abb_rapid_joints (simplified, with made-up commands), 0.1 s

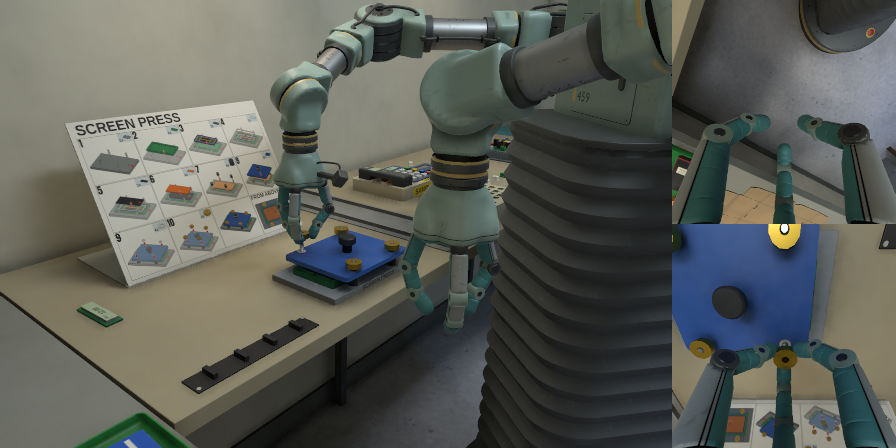R joints 94 16 -115 74 -102 81 -158, 579 -98 877, 0 0 -100, 99 17 0, 22, tips 0 -17 146, 17 10 146, -17 10 147. L joints 109 51 -125 112 -109 80 -130, 452 291 921, 0 0 -100, -96 -29 0, 36, tips 0 26 146, 23 -13 147, -23 -13 147. Torso joints 377. Base. Camera 675 832 1229, -16 -93 -34, -99 16 0
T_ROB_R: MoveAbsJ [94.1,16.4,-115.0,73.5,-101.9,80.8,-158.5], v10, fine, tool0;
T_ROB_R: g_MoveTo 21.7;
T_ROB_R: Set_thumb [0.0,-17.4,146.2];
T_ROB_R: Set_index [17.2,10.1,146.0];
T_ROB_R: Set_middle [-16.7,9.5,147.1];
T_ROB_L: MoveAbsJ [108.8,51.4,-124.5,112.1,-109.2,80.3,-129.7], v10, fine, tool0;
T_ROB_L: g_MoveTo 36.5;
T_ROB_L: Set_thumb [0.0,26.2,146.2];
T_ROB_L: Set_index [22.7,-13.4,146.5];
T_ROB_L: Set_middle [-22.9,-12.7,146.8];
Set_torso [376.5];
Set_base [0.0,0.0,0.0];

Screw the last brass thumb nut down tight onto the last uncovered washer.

T_ROB_R: MoveAbsJ [93.2,16.3,-115.1,73.4,-102.5,79.9,-157.8], v40, fine, tool0;
T_ROB_R: g_MoveTo 6.6;
T_ROB_R: Set_thumb [0.0,-10.6,143.2];
T_ROB_R: Set_index [7.1,5.5,141.8];
T_ROB_R: Set_middle [-6.2,4.1,142.5];
T_ROB_L: g_MoveTo 36.7;
T_ROB_L: Set_thumb [0.0,26.7,146.2];
T_ROB_L: Set_index [22.7,-13.6,146.5];
T_ROB_L: Set_middle [-22.9,-12.7,146.4];
Set_base [0.0,0.1,0.0];
